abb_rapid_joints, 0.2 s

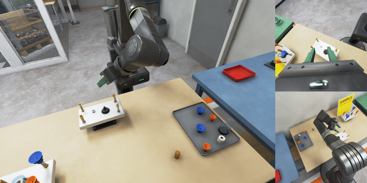R joints 7 38 74 -34 101 -34, 485 -228 1142, -54 -49 -68, -55 82 -15, 41. Torso joints 489. Base. Camera 960 -266 1479, -71 25 -66, 39 92 -6
MoveAbsJ [6.6,37.9,73.8,-34.4,101.4,-33.5], vmax, fine, tool0;
g_MoveTo 41.3;
Set_torso [489.4];
Set_base [0.0,0.0,0.0];

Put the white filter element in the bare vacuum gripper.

MoveAbsJ [7.4,39.4,68.0,-26.4,103.3,-30.6], vmax, fine, tool0;
Set_base [-0.1,0.2,0.0];
